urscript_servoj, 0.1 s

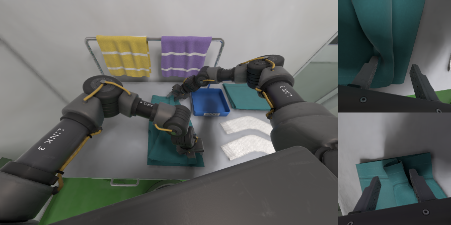R joints 86 35 -113 82 -26 2 -22, 673 -189 837, 40 47 -79, -22 -78 -58, 52. L joints 85 -20 -108 103 -55 -13 13, 270 -189 830, -9 -35 -93, -25 -90 36, 57. Torso joints 712. Base. Head -15 52. Camera 123 -19 1401, 59 -16 -79, -26 -97 0
servoj([1.4987, 0.6155, -1.9732, 1.4314, -0.4584, 0.0296, -0.3784]) # right
rq_move(134) # right
servoj([1.4882, -0.3510, -1.8806, 1.7899, -0.9527, -0.2333, 0.2266]) # left
rq_move(122) # left
set_torso([0.712])
set_base([0.000, 0.000, 0.0000])
set_head([-0.2614, 0.9078])

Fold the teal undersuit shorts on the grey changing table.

servoj([1.5446, 0.6174, -2.0243, 1.4497, -0.4685, 0.0325, -0.3554]) # right
rq_move(130) # right
servoj([1.4658, -0.3265, -1.8722, 1.8017, -0.9052, -0.2630, 0.1917]) # left
rq_move(117) # left
set_torso([0.709])
set_base([0.000, 0.000, -0.0003])
